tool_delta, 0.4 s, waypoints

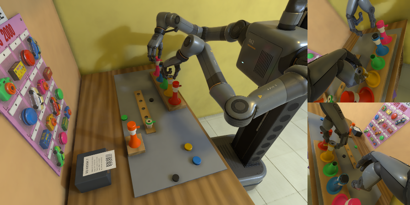R 1 437 921, -1 100 -1, -59 -1 -81, 42, tips 17 18 124, 26 76 124, 6 76 125, -13 40 67. L 77 475 770, 2 100 0, 93 -1 -36, 25, tips 16 -26 123, 25 -68 124, 6 -67 125, -13 -42 57. Base. Camera 626, -2 65 76, 100 3 0

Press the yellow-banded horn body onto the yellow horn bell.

R500500500500500500499t500500500i500500500m500500500r500500499 L500498506500500500485t506461482i498521493m500522491r500501500 B500500500
